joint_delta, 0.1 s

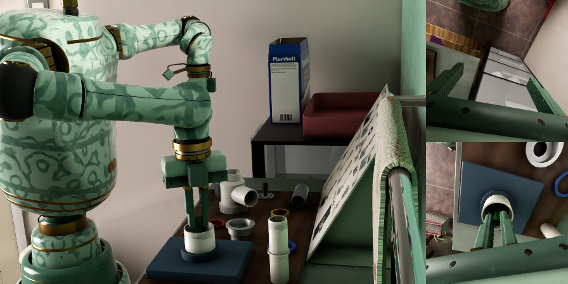R joints 109 74 -111 109 -120 93 -104, 447 -403 103, 0 -1 -100, 94 34 0, 13. L joints 104 53 -96 135 123 -105 115, 364 191 153, 0 0 -100, 0 100 0, 110. Torso joints 269. Base. Camera 634 -1375 514, -15 95 -26, 99 14 -6

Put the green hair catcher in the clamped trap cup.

R491498499496500488504496 L500499500499500500500500
